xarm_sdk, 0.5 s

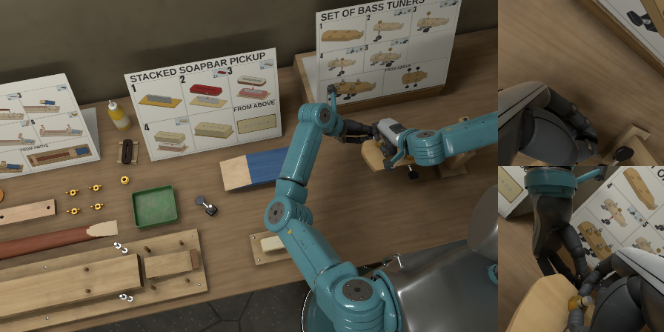R 460 -17 152, 1 1 -100, 100 8 1, 7, tips 17 31 107, 19 61 109, 6 45 64. L 506 -15 132, -23 -97 -11, 0 -11 99, 0, tips 15 -39 124, 24 -54 125, 6 -54 126. Base. Camera 51 449 1273, 35 -8 -93, -22 -97 0
right.set_servo_cartesian([459.8, -17.3, 151.5, 179.4, -0.4, 94.6])
right.set_gripper_position(66)
right.move_thumb(17.1, 30.8, 106.9)
right.move_index(18.8, 61.3, 108.7)
right.move_middle(6.4, 45.1, 63.9)
left.set_servo_cartesian([506.2, -15.1, 131.9, 96.3, 1.5, -13.2])
left.set_gripper_position(0)
left.move_thumb(15.4, -39.2, 124.4)
left.move_index(24.1, -54.0, 125.4)
left.move_middle(5.8, -54.3, 125.5)
base.move(0.0, 0.0, 0.0)

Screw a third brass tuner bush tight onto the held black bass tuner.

right.set_servo_cartesian([456.3, -16.5, 149.8, 178.9, 0.0, 31.6])
right.set_gripper_position(0)
right.move_thumb(19.1, 43.4, 99.3)
right.move_index(21.2, 45.0, 98.9)
right.move_middle(6.5, 44.4, 64.5)
left.set_servo_cartesian([506.9, -15.0, 132.2, 96.3, 1.5, -13.2])
left.move_thumb(18.3, -54.2, 118.4)
left.move_index(21.8, -47.0, 122.4)
left.move_middle(5.3, -43.3, 119.6)
